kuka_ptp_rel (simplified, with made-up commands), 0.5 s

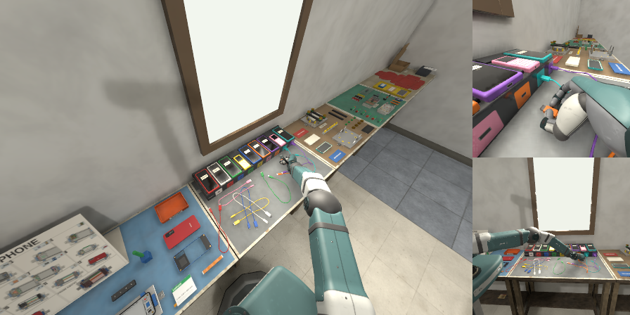R joints -42 84 48 -4 53, 642 566 3, -1 63 -78, 100 4 2, 2, tips 19 35 105, 18 61 108, 7 43 74. Torso joints 698. Base. Head 52 50. Camera -14 233 826, 40 51 -77, 79 -62 0

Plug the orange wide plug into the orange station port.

PTP_REL {A1 -0.09, A2 -0.02, A3 0.17, A4 -0.15, A5 0.05}
GRIP(8.3)
SET_thumb({thumb_x -2.4, thumb_y -2.1, thumb_z 0.6})
